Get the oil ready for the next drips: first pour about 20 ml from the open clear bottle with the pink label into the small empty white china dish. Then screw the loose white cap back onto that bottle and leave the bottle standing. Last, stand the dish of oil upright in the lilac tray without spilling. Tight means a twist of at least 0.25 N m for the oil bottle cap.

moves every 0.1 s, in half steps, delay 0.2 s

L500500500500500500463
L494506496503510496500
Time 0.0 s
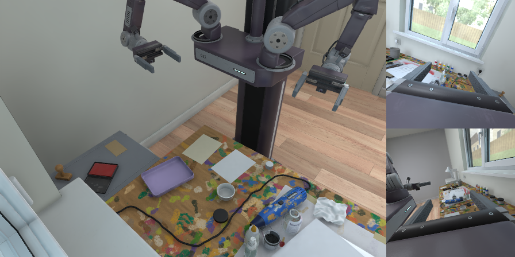C541 R470618481562507422421499438110e456557544 L585622418443507418418492556110e626554473

L487516491508524489500
L480530485512542479500
L472540482514562469500
L472544482515574462500
L474542483511578457500
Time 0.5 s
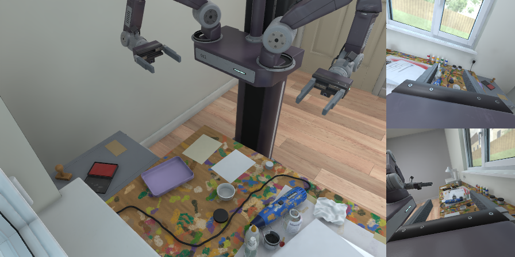C541 R471619481562507422421499438110e456558544 L581628416423522439437497578073e620552465

L478540486503580454500
L483538488498582454500
L489536490493582457500
L492536488488584459500
R499498503 L493534486480584463500
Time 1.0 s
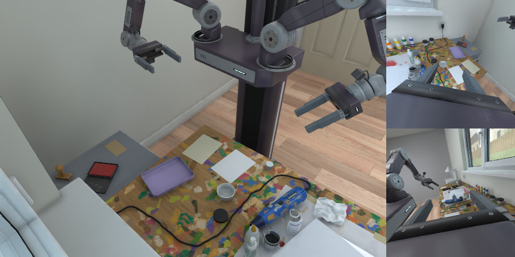C541 R471619481562507422421499438110e456557544 L576639412418557504508505600073e606555446

L495532485476586467500
L497530484476586472500
L498528481476588478500
L499528478474588483500
L498528477476590487500
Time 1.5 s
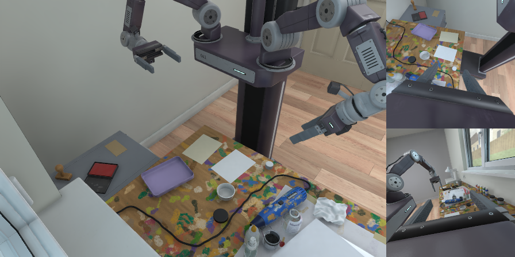C541 R470619481562507422421499438110e456557544 L575648407458581541579510561073e590562433

L498526477479592492500
L497526475482592495500
L497526475485592496500
L496526473489594496500
L495524471493594494500
